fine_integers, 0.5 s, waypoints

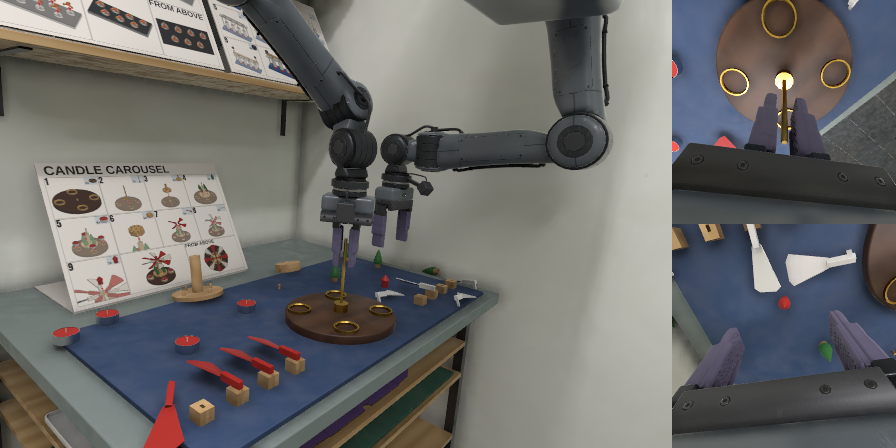R 320 -229 981, 0 0 -100, 0 100 0, 94. L 275 5 980, 0 0 -100, -86 -51 0, 18. Base. Camera -207 644 1203, 61 -77 -19, -77 -63 7
31971,-22922,98082,-34,31392,37,9400,27479,490,98012,-27264,15596,14,1822,0,0,0

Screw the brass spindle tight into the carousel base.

31951,-22948,98079,-35,31396,31,9400,27498,385,97897,-31202,3834,45,1822,-4,3,0
